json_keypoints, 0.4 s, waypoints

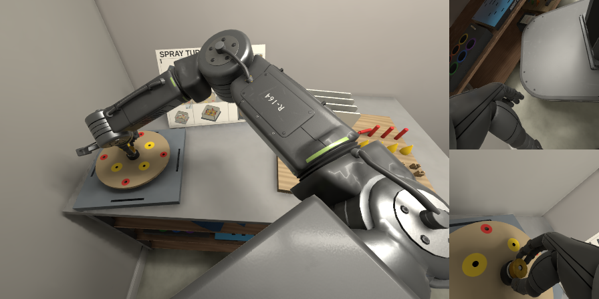R 586 30 919, 0 -1 -100, 100 -10 0, 28, tips 10 18 104, 23 57 106, 5 60 105, -9 36 47, -18 35 43. L 110 258 432, -30 35 -89, -57 68 46, 81, tips 13 10 103, 18 -89 104, 3 -90 105, -11 -90 102, -24 -88 86. Base. Head -32 52. Camera 116 -38 1376, 52 -33 -79, -53 -85 0
{"right": {"points": [585.9, 31.7, 1038.8, 561.5, 32.6, 918.8, 609.7, 28.0, 918.8], "thumb": [10.2, 17.8, 104.2], "index": [22.8, 57.2, 105.8], "middle": [5.3, 60.4, 105.1], "ring": [-8.8, 35.6, 47.3], "little": [-18.3, 34.9, 43.3]}, "left": {"points": [146.4, 215.7, 537.8, 81.5, 292.0, 454.8, 138.9, 223.9, 408.2], "thumb": [12.6, 10.3, 103.3], "index": [17.7, -89.0, 104.3], "middle": [3.3, -89.5, 105.2], "ring": [-10.5, -90.1, 102.1], "little": [-23.7, -87.9, 85.7]}, "base": [0.0, 0.0, 0.000], "head": [-0.562, 0.903]}

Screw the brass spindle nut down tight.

{"right": {"points": [584.3, 30.5, 1038.9, 564.1, 10.2, 919.1, 604.7, 49.0, 918.8], "thumb": [12.2, 14.6, 104.3], "index": [20.6, 63.8, 105.6], "middle": [5.3, 64.2, 105.1], "ring": [-8.8, 33.6, 52.3], "little": [-17.9, 32.9, 46.8]}, "left": {"points": [146.7, 215.5, 537.8, 81.7, 291.9, 454.9, 139.1, 223.8, 408.1]}, "base": [0.0, 0.1, 0.001]}
